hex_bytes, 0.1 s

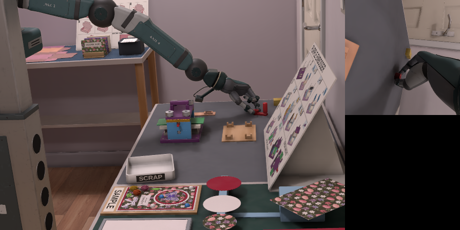R 231 575 1832, 53 66 -54, 74 -3 68, 6, tips 15 31 124, 16 60 125, 7 44 67. Base. Camera 591, -2 30 95, 100 8 0

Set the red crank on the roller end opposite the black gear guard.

7BC8037C4800800800FFF800800800800800800800800800800800800
